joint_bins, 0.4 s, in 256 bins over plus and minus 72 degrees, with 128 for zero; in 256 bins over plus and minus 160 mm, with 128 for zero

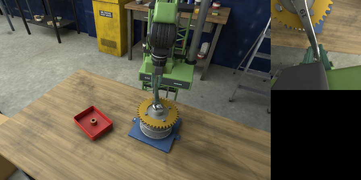R joints -6 11 141 -2 28 -6, 492 42 131, 1 -1 -100, 24 -97 1, 19. Torso joints 547. Camera 1098 131 617, -73 -22 -64, -30 95 1

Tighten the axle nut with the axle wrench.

119 128 127 127 128 167 1 128
